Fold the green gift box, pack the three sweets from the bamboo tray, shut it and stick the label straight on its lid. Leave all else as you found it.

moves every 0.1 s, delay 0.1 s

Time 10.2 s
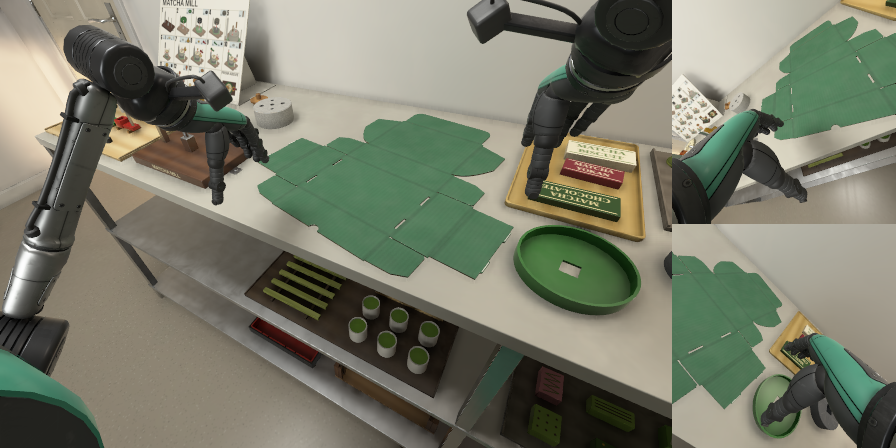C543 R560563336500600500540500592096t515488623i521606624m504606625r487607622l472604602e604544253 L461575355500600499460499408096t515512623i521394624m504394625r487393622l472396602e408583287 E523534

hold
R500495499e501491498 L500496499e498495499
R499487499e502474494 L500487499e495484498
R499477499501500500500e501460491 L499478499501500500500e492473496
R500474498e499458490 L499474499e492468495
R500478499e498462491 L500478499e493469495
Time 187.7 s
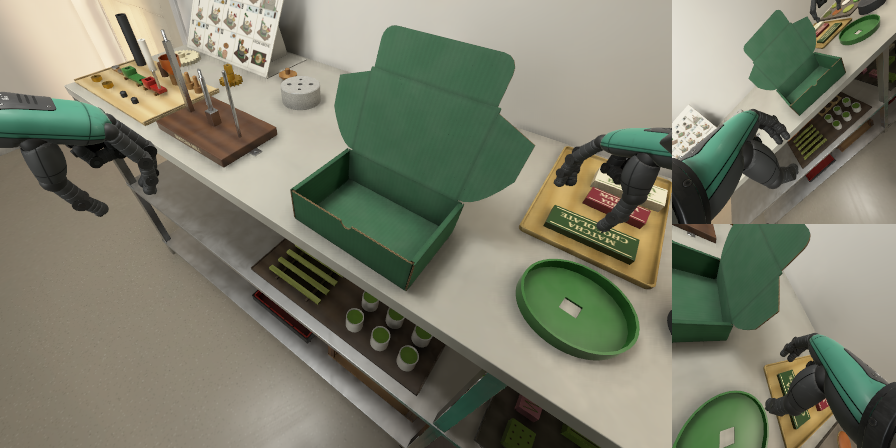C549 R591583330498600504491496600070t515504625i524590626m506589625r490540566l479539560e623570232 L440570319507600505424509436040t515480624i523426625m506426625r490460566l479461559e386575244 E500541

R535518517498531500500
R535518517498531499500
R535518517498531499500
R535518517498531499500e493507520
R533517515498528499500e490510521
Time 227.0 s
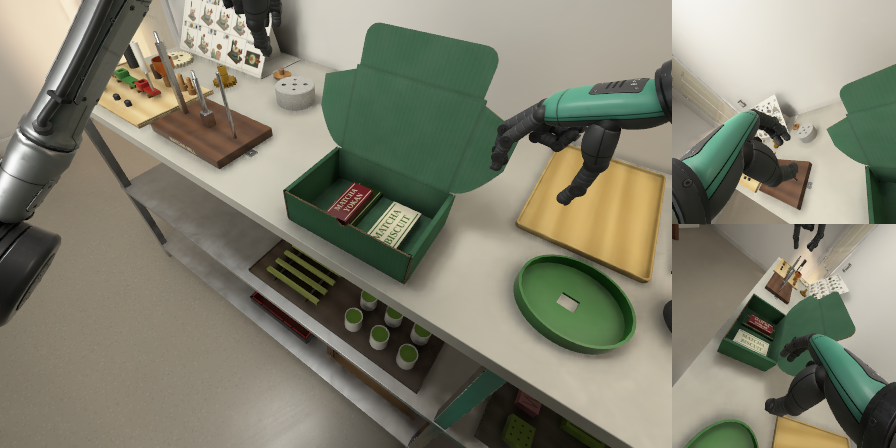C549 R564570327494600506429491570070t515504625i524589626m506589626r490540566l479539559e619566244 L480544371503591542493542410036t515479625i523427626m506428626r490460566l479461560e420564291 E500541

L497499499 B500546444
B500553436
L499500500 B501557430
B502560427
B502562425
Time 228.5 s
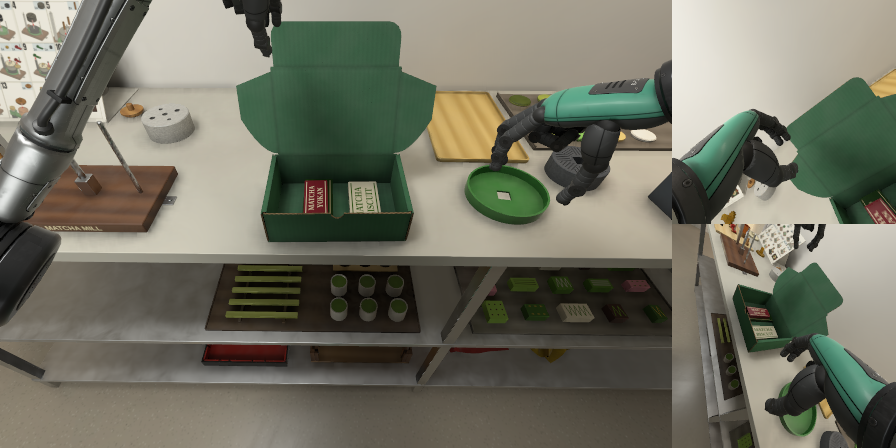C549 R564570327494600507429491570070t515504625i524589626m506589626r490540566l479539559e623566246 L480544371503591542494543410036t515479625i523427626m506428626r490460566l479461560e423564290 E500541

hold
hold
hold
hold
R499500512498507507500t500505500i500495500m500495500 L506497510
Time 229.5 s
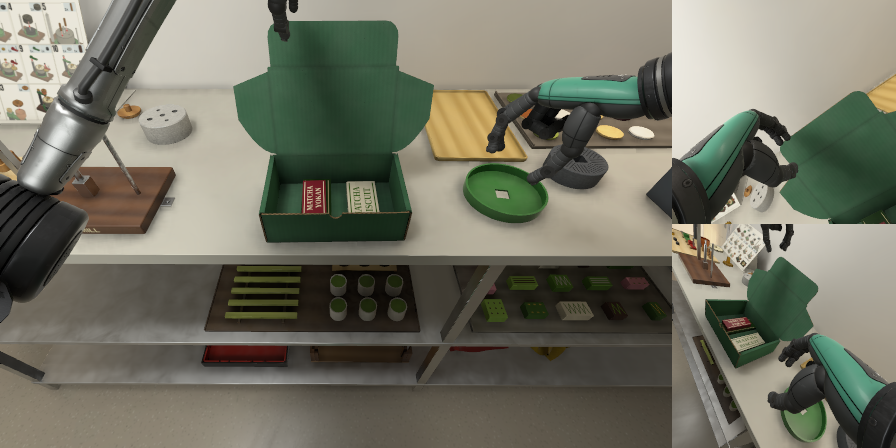C549 R563571338473596504449482584047t515515625i524577626m506576626r490540566l479539559e618571250 L486541381502591542494542409036t515479625i523427626m506428626r490460566l479461560e430558294 E500541

R497502528496517517500t500503500 L501506526
R498502529497516518500t500502499m500498499 L500516521
R498502529497516518500t500508498i500496499m500496498r500500498l500500499 L500524513
R498503528496517517500t499501500i501500500m500500499r499500500l500499500 L500527505500499499500
R497503528496517517500i500501500m500501500r500500501l500500501 L499518500
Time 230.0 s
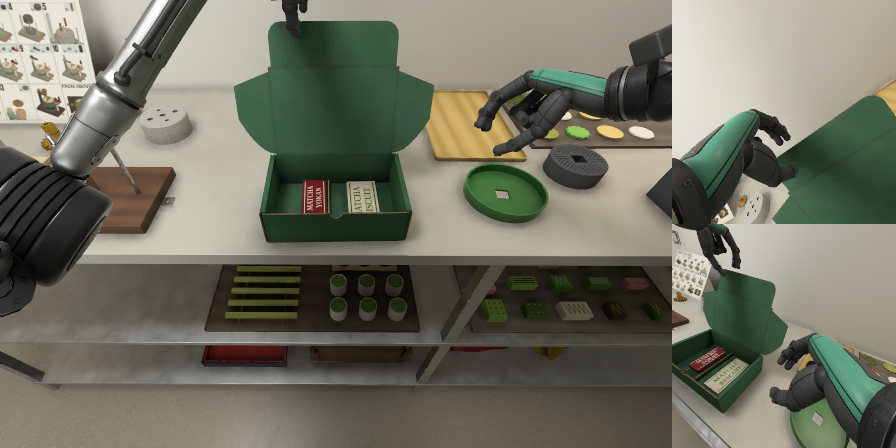C549 R560572355443582511486478596032t516523624i524571625m506570624r490540565l479539559e610579255 L488548393502591542495542409036t515479625i523427626m506428626r490460566l479461560e436558296 E500541

R497503527497517517500m500502501r500500501l500500501 L500506499500500500500
R497503527496517517500 L500500499
R497503527496517517500
R497503528496517517500
R496503528496517517500
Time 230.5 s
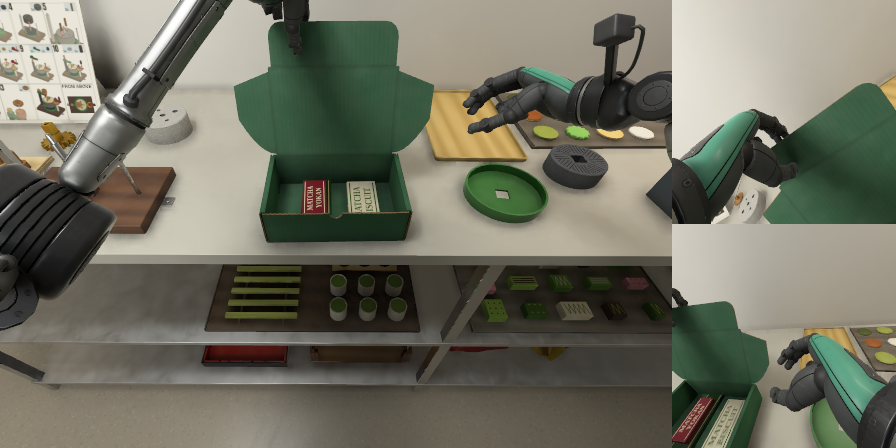C549 R558573371426562526522486597036t515521625i524572625m506572625r490540566l479539560e602585260 L488551393502591542495542409036t515479625i523428626m506428626r490460566l479461560e435560295 E500541

R496503527496517517500
R496503525497516516500
R498502516498510510500
hold
hold
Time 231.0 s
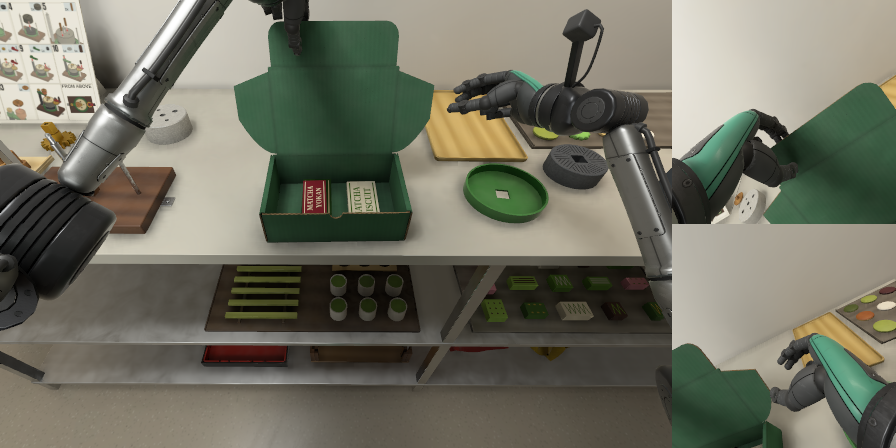C549 R557574383421545541546500589036t515521625i524572625m506572625r490540566l479539560e594589264 L488552393502591542495542409036t515479625i523428626m506428626r490460566l479461560e436560295 E500541

hold
Lt500496500i500504500m500503500
Lt500494500i500506500m500506500
Lt500494500i500506500
Lt500495500i500506500m500506500
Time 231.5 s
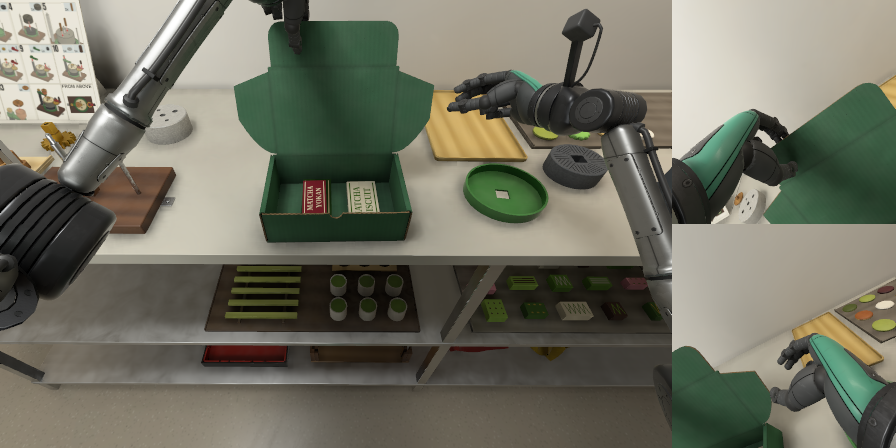C549 R557574383421545541546500589036t515521625i524572625m506572625r490540566l479539560e594589264 L488551393502591542495542409028t515474625i523432626m506432626r490460566l479461560e436560295 E500541

Lt500495500i500506500m500506500
Lt500495500i500506500m500506500
Lt500496500i500507500m500506500
Lt500495500i500507500m500506500
Lt499495500i500507500m500506500
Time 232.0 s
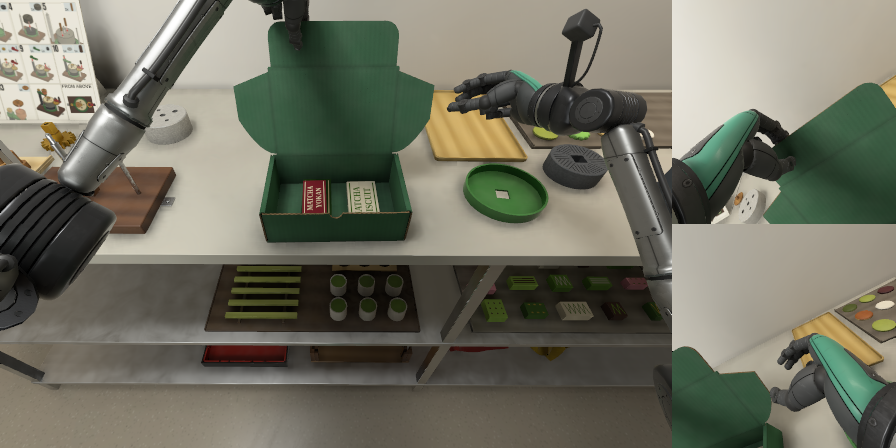C549 R557574383421545541546500589036t515521625i524572625m506572625r490540566l479539560e594589264 L488551393502591542495542409013t516468625i523440626m506440626r490460566l479461560e435560295 E500541

Lt499500500i500501499m500506500
Lm500506499
Lt500492498i499507498m500502499
Lt501488497i499508499m500502498r500500497l500500498
Lt501485496i499509498m499503498l501500497
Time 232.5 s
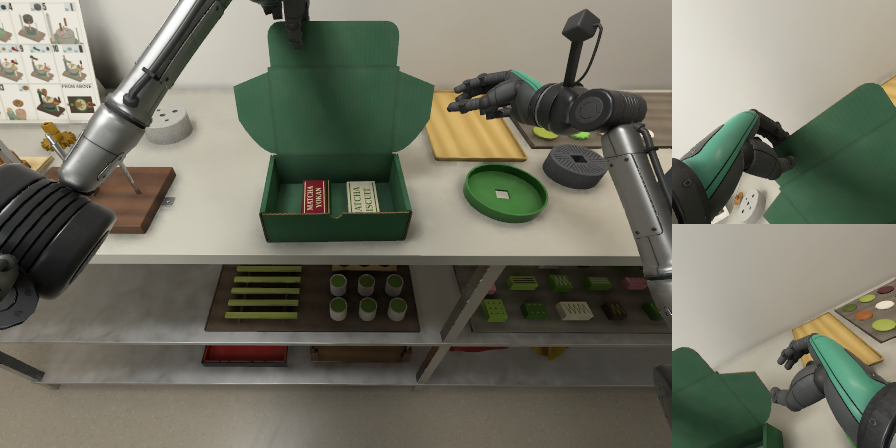C549 R557574383421545541546500589036t515521625i524572625m506572625r490540566l479539560e594589264 L488551393502591542495542409007t515467625i524443626m506448625r490460566l479461560e436560295 E500541

L500499498501500500500i498509497m499503498r500500497
L501499487503500500500r500500497l501499497
L501497474504500500500r500500497e484512493
L501497467505500500500r500500497l500500498
L501498466505500500500i499506498r500500497l500500498
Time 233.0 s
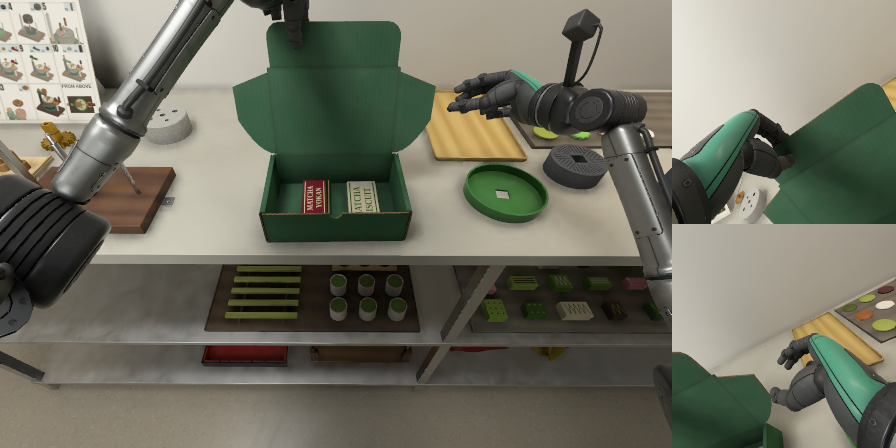C549 R557574383421545541546500589036t515521625i524572625m506572625r490540566l479539560e594589264 L488550388503589545495545411003t515465625i524446626m506448624r490460561l479460555e432562294 E500541

L501499468507500500500
L501501470510500500500t502490496m500504498r500499497l500499498
L501505473515500500500
L500510477519500499500
L500515481521500499500t501491497r499499499l500499499
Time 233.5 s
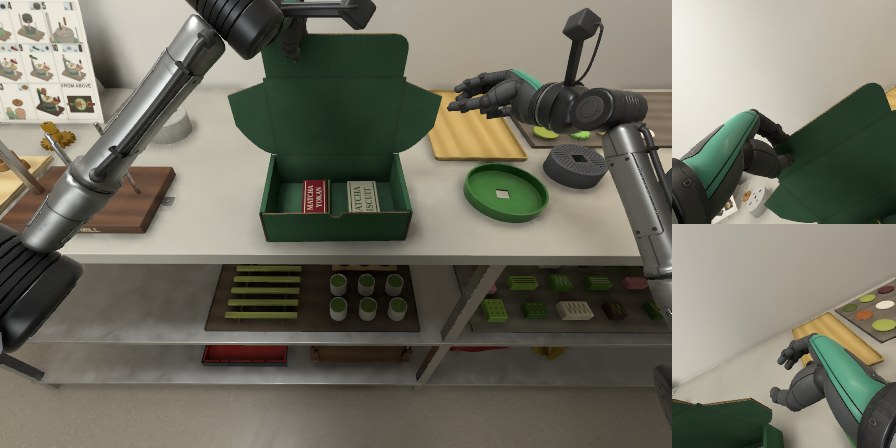C549 R557573383421545541546500589036t515521625i524572625m506572625r490540566l479539560e594589264 L489550372503581559496559419000t515463624i524447625m506448624r491459557l479459552e424572287 E500541

L500520485522500499500e481525472
L500525489522500500500
L500529494521500500500t501494499i498507498m500506497r500498499
L500531499521500499500
L500533503521499499500t501494498m500505497l500500499
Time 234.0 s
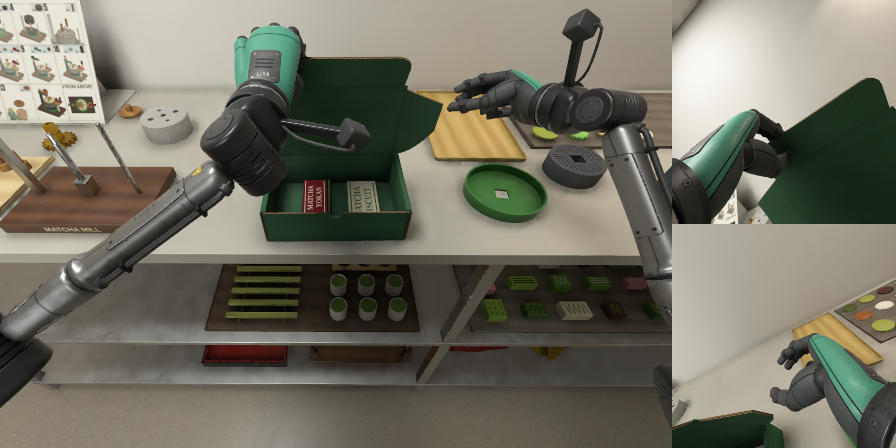C549 R557573383421545541546500589036t515521625i524572625m506572625r490540566l479539560e594589265 L489556365505551586498586449000t515459622i524444626m506445625r490458556l478458552e415585274 E500541

L499536508520500500500m499506497e503516481
L499533511519501500500e504510490
L500525516517501499500e508505500
L500518518514500499500
L501510513508500500500i499506498
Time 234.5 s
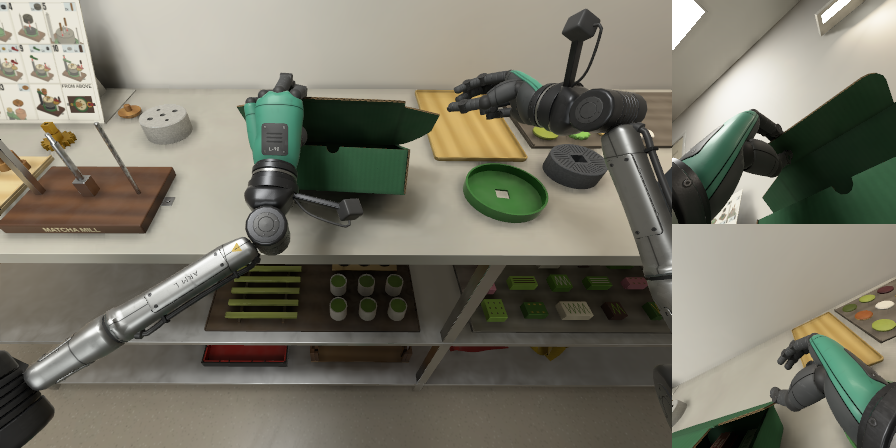C549 R557573383421545541546500589036t515521625i524572625m506572625r490540566l479539560e594589265 L489568368505518598499598482000t515458622i523445626m506444626r490457556l478458551e417592266 E500541

Li500504498
L500501501
hold
hold
hold
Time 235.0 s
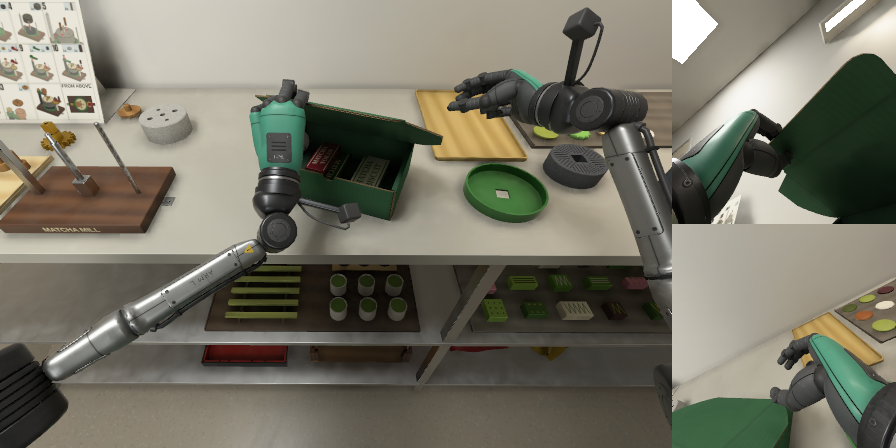C549 R557573383421545541546500589036t515521625i524572625m506572625r490540566l479539560e594589264 L489570371505511599499599489000t515459622i524446625m506444626r490457556l478458551e419592267 E500541

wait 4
L500497501t501497499i499502499m500504498
L500494499t501500500i500501500m500501500
L500490491497500500500t500501500i500499500m500499500
L499487481494500500500t500501500i500498500m500498500
L498487475492499500500t500502500i500497500m500497500
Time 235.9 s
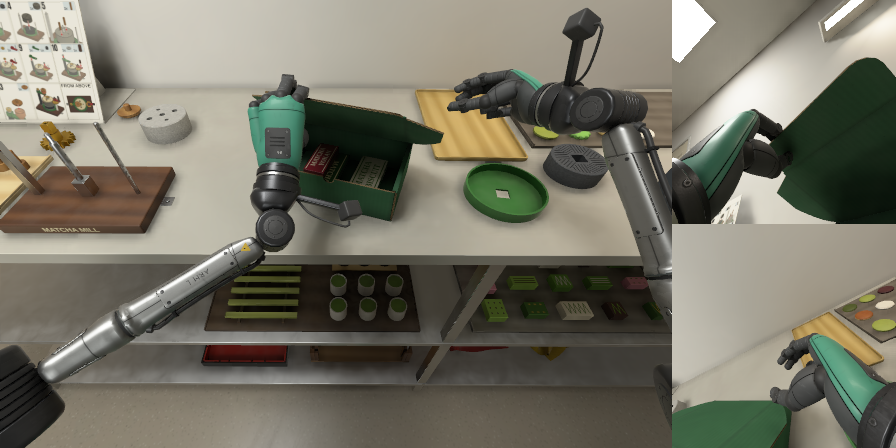C549 R557573383421545541546500589036t515521625i524572625m506572625r490540566l479539560e594589264 L489567368506514599499599486002t515461623i524445626m506443626r490457556l478458551e418592266 E500541

L496490474492498500500t500502500i500497500m500497500
L494492475492497500500t500510501i500490500m500492499r500502504l500501503
L493493475491497501500t500516501i500486500m500488499r500501503
L493493475491497500500t500514501i499487500m500489499r500502507l501502506e491499491
L492494477491495500500r500500504l501501503e494499494
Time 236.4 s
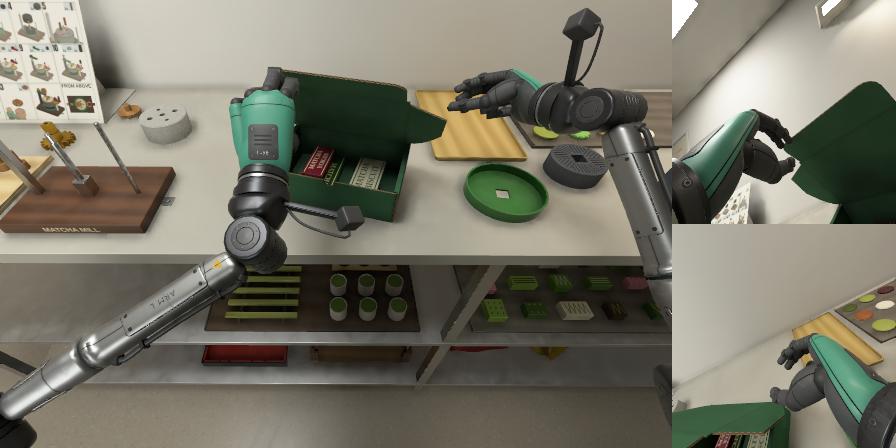C549 R557573383421545541546500589036t515521625i524572625m506572625r490540566l479539560e594589264 L486563354501531595500595469030t515475624i524430626m506430625r490458560l478460554e413594259 E500541

L487496487488488501500m500498500r500500504
L482499497485482502500r500500502l500500502
L480500503482478502500t500501500r500500502
L480501504481477502500
L480501504481478502500r500501501l501500502
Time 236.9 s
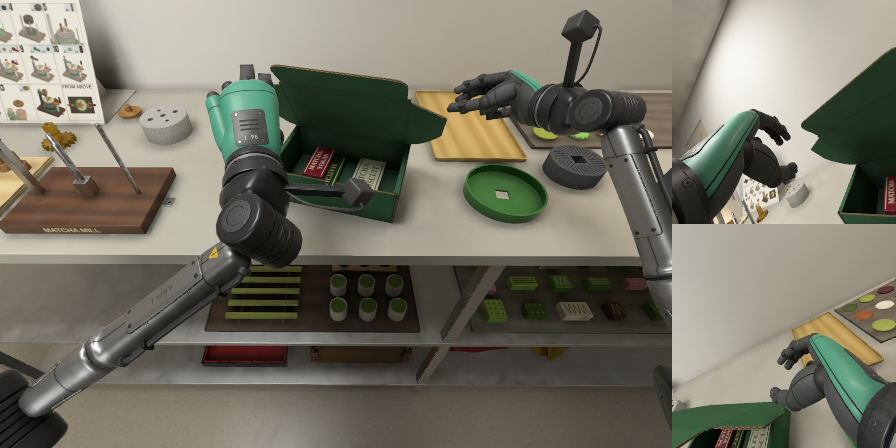C549 R557574383421545541546500589036t515521625i524572625m506572625r490540566l479539560e594589264 L476563351472554579511584446036t515478624i523427626m506428625r490459564l478461558e423596264 E500541

L479502506482478502500r500501501e531494524
L478502509482478504500r500501501
L477504512481480507500
L476505516480482510500r500500501
L475507520480484511500
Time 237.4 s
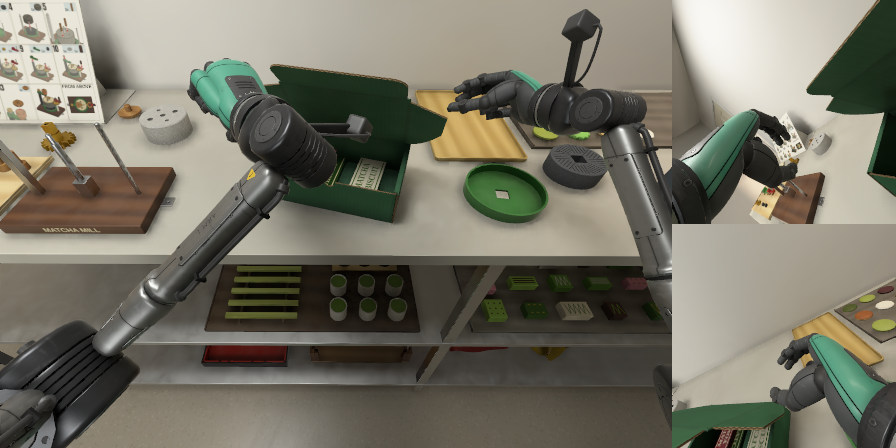C549 R557574383421545541546500589036t515521625i524572625m506572625r490540566l479539560e594589264 L464565354445570546526566430036t515478624i523427626m506428625r490460566l479461559e435593273 E500541

L476508523479484511500
L478508523481486510500
L484505519488492500500
L489503515497499487500
L492501511503504478500
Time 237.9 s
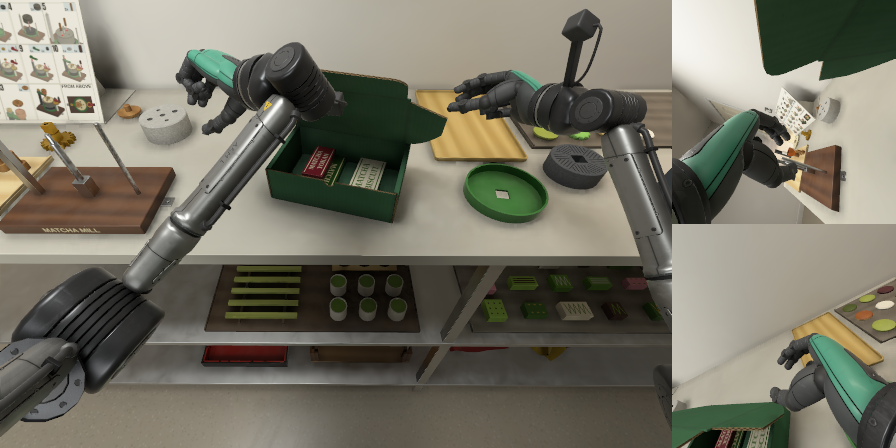C549 R557574383421545541546500589036t515521625i524572625m506572625r490540566l479539560e594589264 L452569365434574510538545419036t515478624i523427626m506428625r490460566l479461560e442583284 E500541

L494501509506506474500
L495500509507507473500e496508493
L495501510507507473500e494508493
L495501511508506473500e485505494
L496502511507506473500e476501495
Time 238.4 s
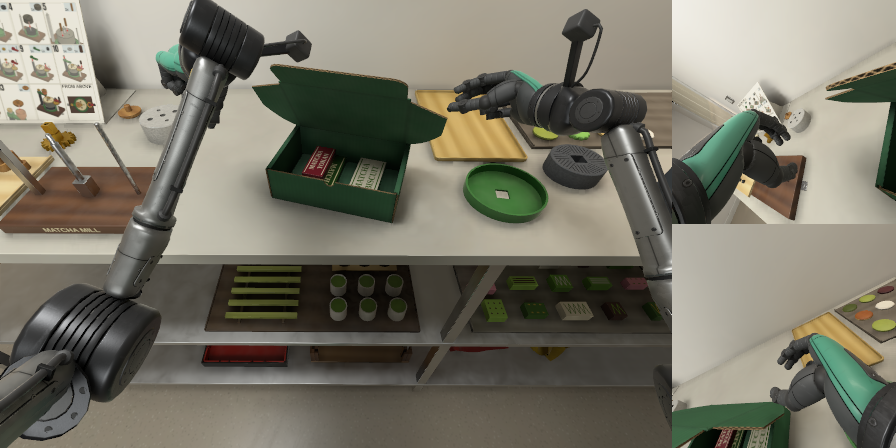C549 R557574383421545541546500589036t515521625i524572625m506572625r490540566l479539560e594589264 L451571371478594525548532418036t515478624i523427626m506428625r490460566l479461560e439586281 E500541

L496501511507507473500e474501494
L496502511507507473500e481505491
L496503511507507473500e492510489
L497504511507506473500e500512488
L497505511507506473500e501511488
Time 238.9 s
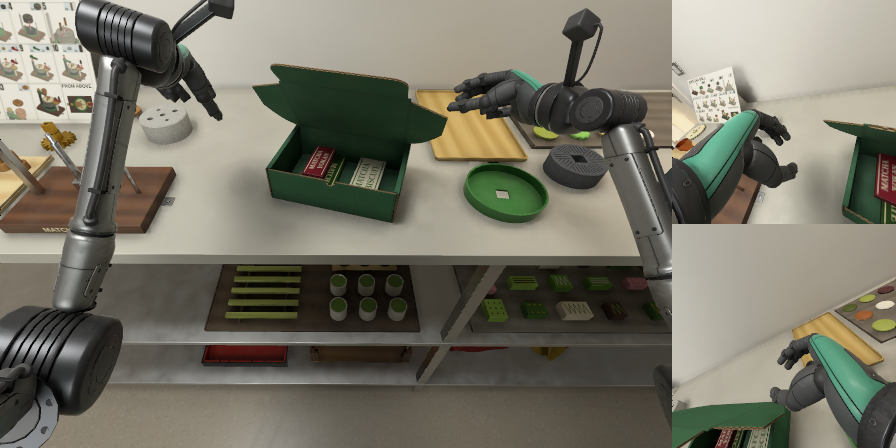C549 R557573383421545541546500589036t515521625i524572625m506572625r490540566l479539560e594589264 L452572377529589535550517415036t515478624i523427626m506428625r490460566l479461560e432589276 E500541

L497505512507507473500e493508489
L497505512507507473500e493507490
R499500500 L496506511506506472500
L497506512506506472500e499506492
L499506511506506475500e495504493
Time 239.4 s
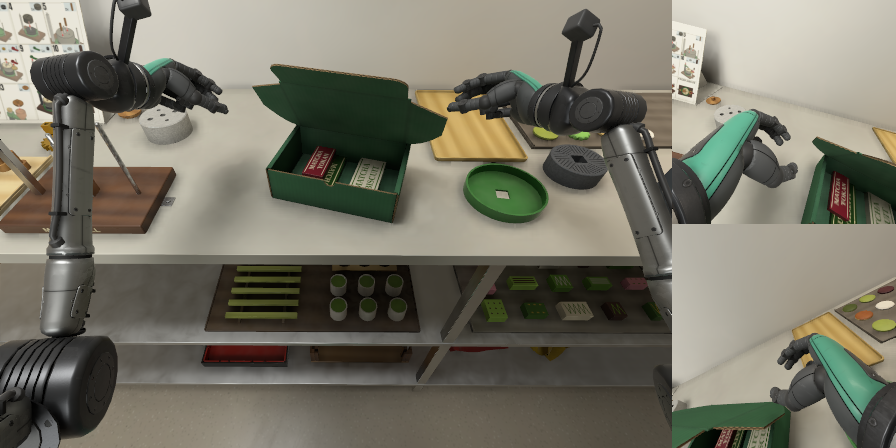C549 R557573383421545541546500589036t515521625i524572625m506572625r490540566l479539560e594589264 L452574383568563538546504411036t515478624i523427626m506428625r490460566l479461560e431592272 E500541

L499503507505503484500e496502496
L499502502502501494500
L500500500
hold
hold
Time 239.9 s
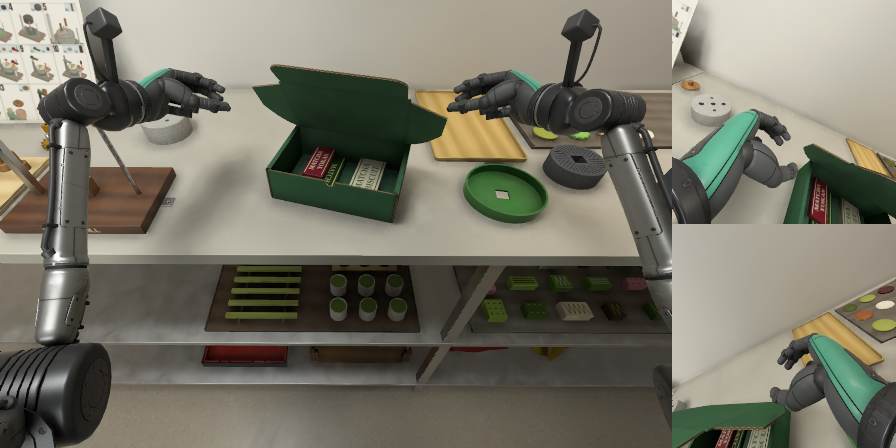C549 R557574383421545541546500589036t515521625i524572625m506572625r490540566l479539560e594589265 L452575386580547537542500409036t515478624i523427626m506428625r490460566l479461560e429594271 E500541

hold
R514493494 L502500497504504512500
R527486488 L505501495507508524500
R533482484 L506501493509510529500
R528483482500500499500 L506501493509511530500
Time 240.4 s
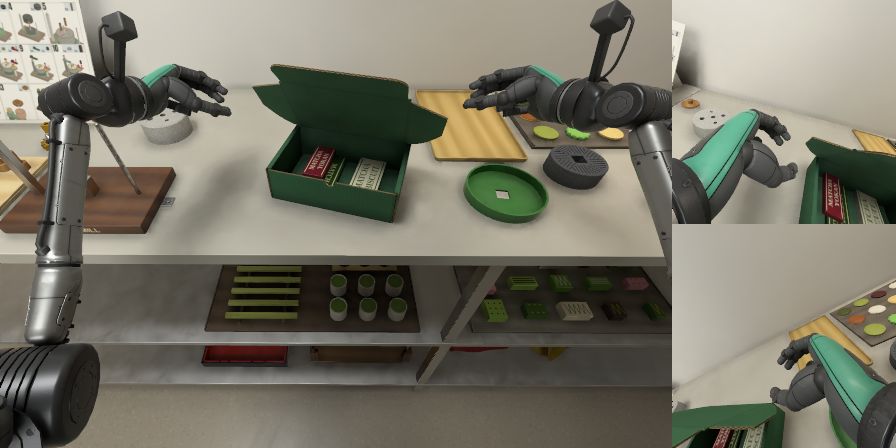C549 R564570380421545542546500589036t515521625i524572625m506572625r490540566l479539560e597588263 L453576384571561535534514407036t515478624i523427626m506428625r490460566l479461560e427593270 E500541

R515485484501500491500 L506503493509511530500
R502487487503500481500 L506503493509510529500
R492488488503500475500 L506504493509510529500
R487489487503500474500 L507503493509510529500
R485490487504501474500 L507503493509510529500
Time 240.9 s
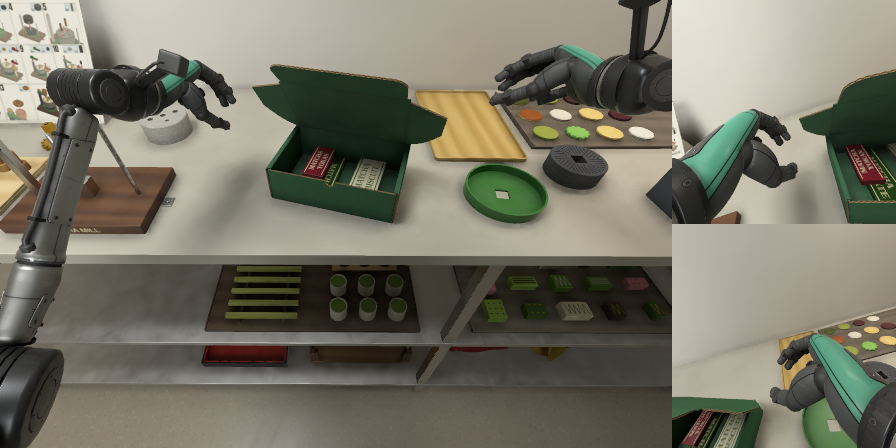C549 R568564372436563544545484588036t515521625i524572625m506572625r490540566l479539560e605583259 L455579381537585537500540408036t515478624i523427626m506428625r490460566l479461560e419590269 E500541

R483490487504501474500 L507504493508510529500
R482490487503500474500 L507505493508510529500
R482490487503500474500 L507505493509510529500
R482491487503500473500 L507505494509510529500
R482492487503500473500 L508505494508511527500
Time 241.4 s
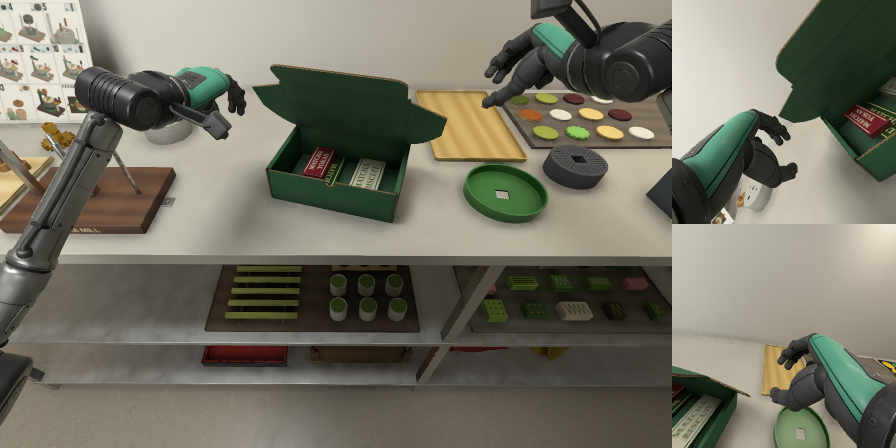C549 R561559366472583549532460586036t515521625i524572625m506572625r490540566l479539560e607578262 L457581378498587549461544419036t515478624i523427626m506428625r490460566l479461560e413587268 E500541

R482492487503500474500 L509506494506517521500
R482492487503500474500 L508508494503523515500
R481492488503500474500 L508508495500528509500
R481493488503500474500 L509508496498531506500
R481494489504500474500 L510508498497532504500
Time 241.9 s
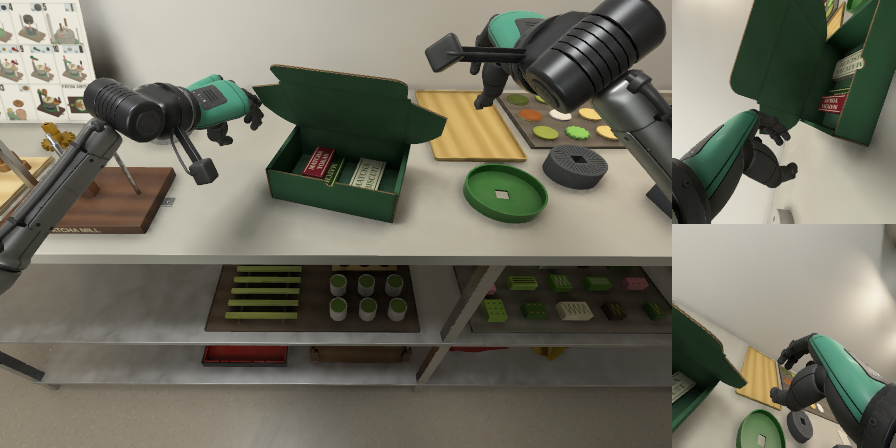C549 R552555359518582554506444583036t515521625i524572625m506572625r490540566l479539560e604572271 L462586375495581558419530450036t515478624i523427626m506428625r490460566l479461560e403579268 E500541

R480494489504500476500 L511507499496532504500
R475492490503501488500 L511507499496532504500
R470489490503502501500 L512506499497533504500
R466487491503502508500e472500520 L512507500497533504500
R465487492503502509500e470499520 L513508501498531505500
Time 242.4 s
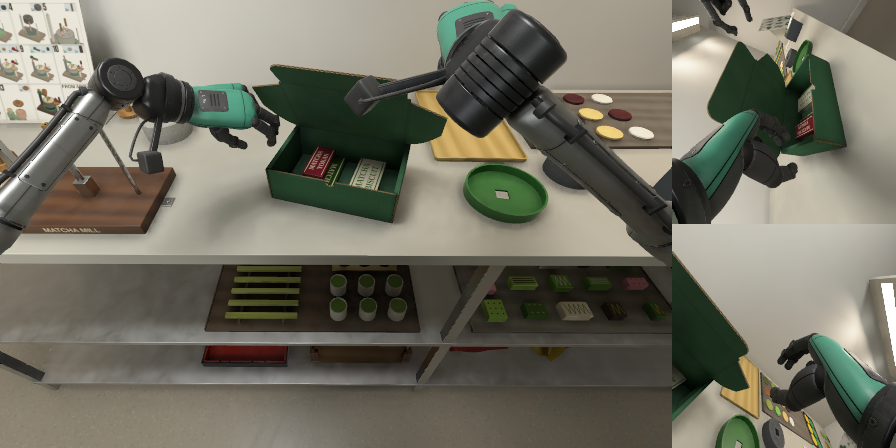C549 R540551354533574559498439579036t515521625i524572625m506572625r490540566l479539560e596571279 L468590374518585550403522497036t515478624i523427626m506428625r490460566l479461560e406574275 E500541

R464489494503502510500e467500518 L517515507499524509500
R464491496503502510500e466500516 L519522514500516512500
R463493499503501509500e468500513 L515525514501508511500
R463496502504500508500e469501511 L508526510502502509500
R461498503504499508500e470501508 L503525508503500509500
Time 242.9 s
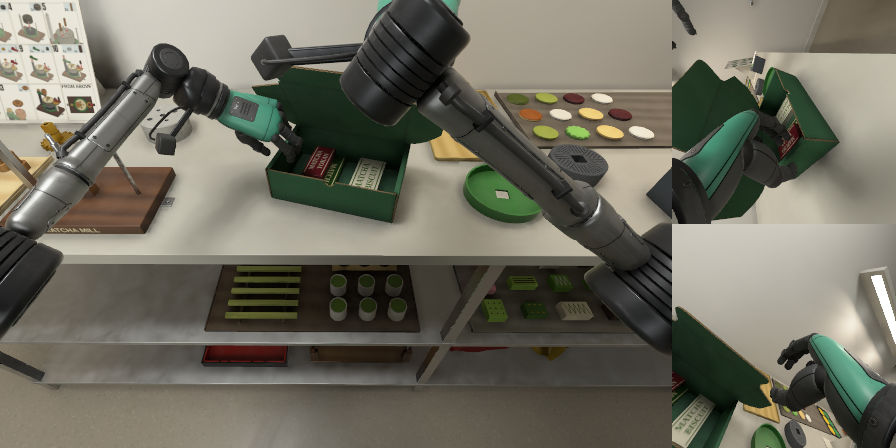C549 R520546352522575562511435575036t515521625i524572625m506572625r490540566l479539560e580571287 L475600378519588543404506528036t515478624i523427626m506428625r490460566l479461560e421567288 E500541

R464500503503499508500e473501506 L503524507503500508500
R478499502 L502514505
R493500501501500502500
L500500500500499501500
R501500499
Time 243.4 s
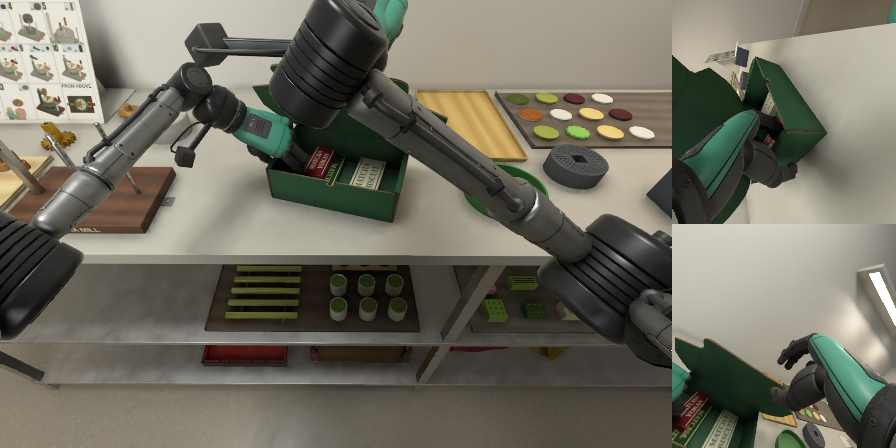C549 R508545354515575565516433573036t515521625i524572625m506572625r490540566l479539560e569571290 L476608381511588546404497528036t515478624i523427626m506428625r490460566l479461560e426567290 E500541

R500500499 L500499500500500500500
hold
hold
L498500499t500498500i500504500m500503500
L496500499t500496500i500506500m500505500
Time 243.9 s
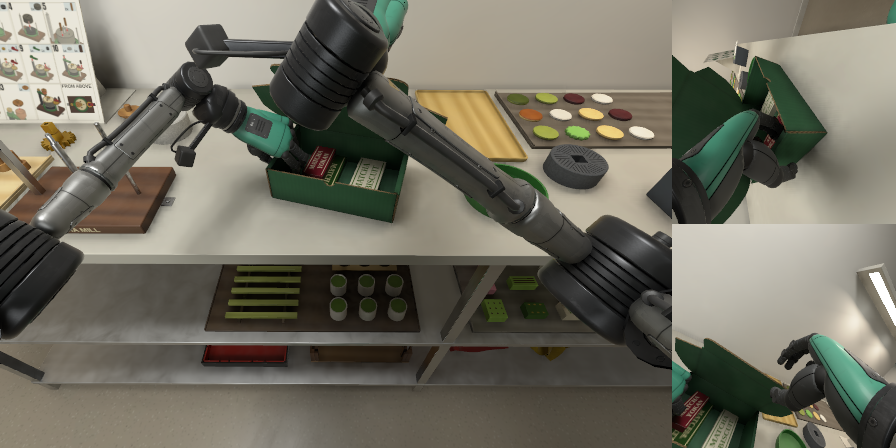C549 R508546354515575565516433573036t515521625i524572625m506572625r490540566l479539560e569571290 L476608381510588546404497528036t515478624i523427626m506428625r490460566l479461560e426567290 E500541

Li500506500m500505500
Lt500496500i500506500m500505500
Lt500497500i500506500m500505500
L500500500t500497500i500506500m500505500
Lt500496500i500506500m500505500
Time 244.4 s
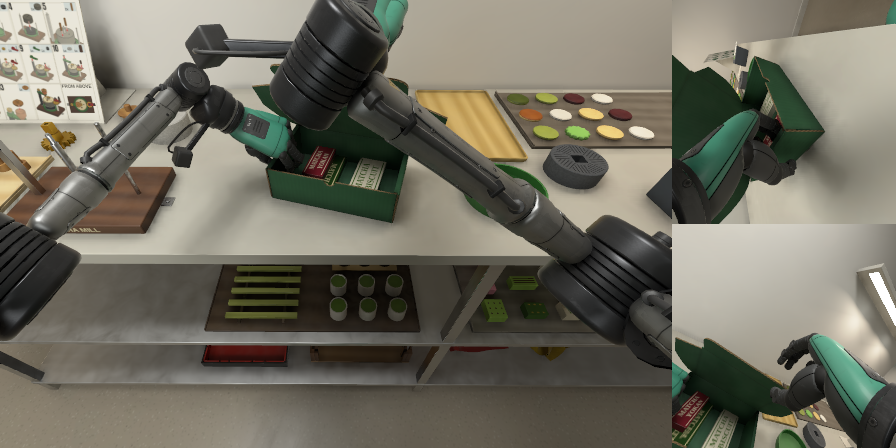C549 R508546354515574565516433573036t515521625i524572625m506572625r490540566l479539560e569571290 L475608381510588546404497528022t515473624i523437626m506436625r490460566l479461560e425567290 E500541

Li500506500m500505500
Lt500496500i500502499m500505500
L500500499t500496500m500505500
R501500498500499500500 L499500496500499500500t500496500m500506499
R502500495500497500500 L498500492500497500500t500496500m500500499
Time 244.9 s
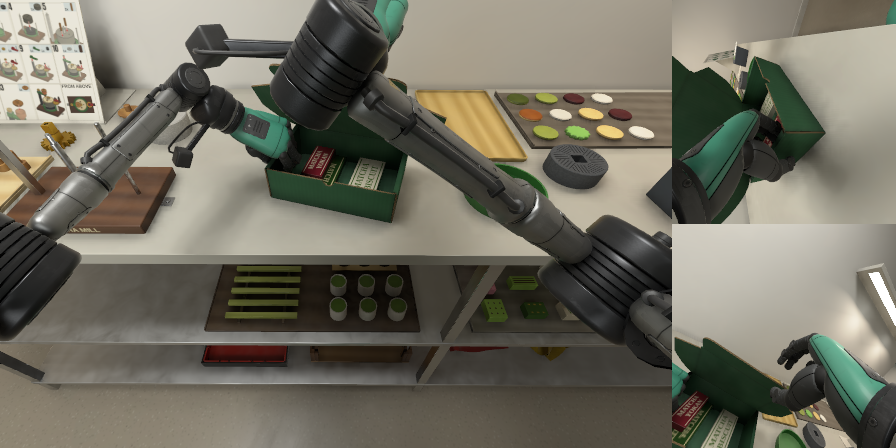C549 R508546353514574565516433573036t515521625i524572625m506572625r490540566l479539560e569571290 L475608381510588546404497528011t515468624i524441625m506442626r490460566l479461560e425567289 E500541

R503499491500495500500 L498499486500495500500t500496500i500499500
R504499487500494500500 L498499480500494500500t501495499i500502500m500504499
R506500484500492500500 L499499475500493500500t502484494i499507498m499510496r500500497l500500498
R506500483500491500500 L499500472500491500500t503474488i498513495m499516493
R507499483500491500500 L499499471500491500500t503472487i498512495m499516492r500500497l501500497
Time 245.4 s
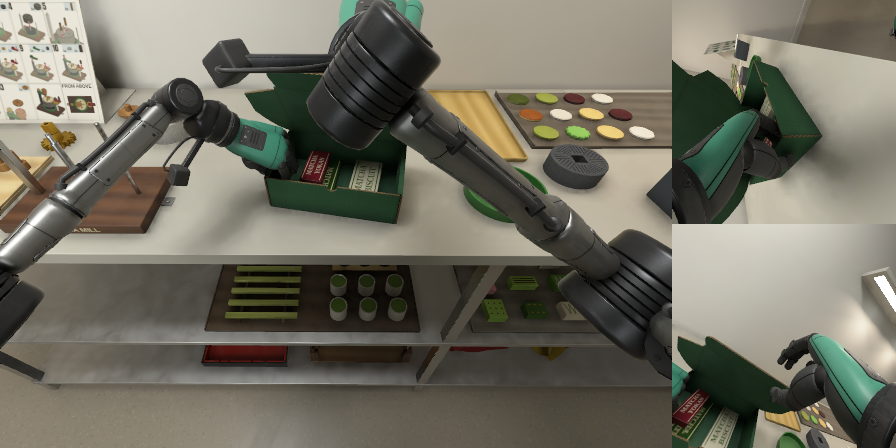C549 R511546348507574566508433574036t515521625i524572625m506572625r490540566l479539560e575573288 L474608371505588547402496518005t515464624i524443625m506444625r490460565l479461558e416573282 E500541

R507499484500491500500 L499499471500491500500i497513495m499516492r500500497
R506500486500492500500 L500499474500492500500r500500497l501500498
R505500487500493500500 L501500477500493500500i497512495m495516492r500500497l500500498
R503500490500495500500 L500500483500495500500r500500497l500500498
R503499494500497500500e509499497 L500500489499496500500
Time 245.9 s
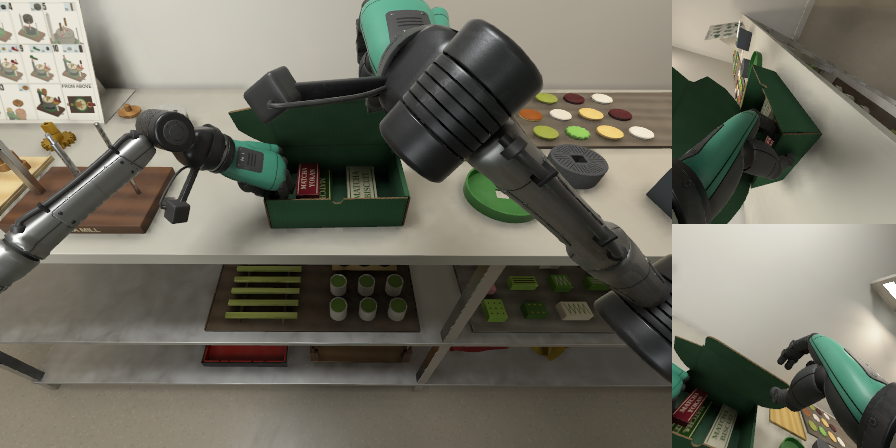C549 R513545340497574567496433574036t515521625i524572625m506572625r490540566l479539560e584577282 L474608357498588548400497502004t516463624i523444625m510445625r490460560l479461555e403577270 E500541

R501500497500498500500 L500500495r500499497l500499498
L500500498
hold
Lm496516491r499499499l500499498
hold
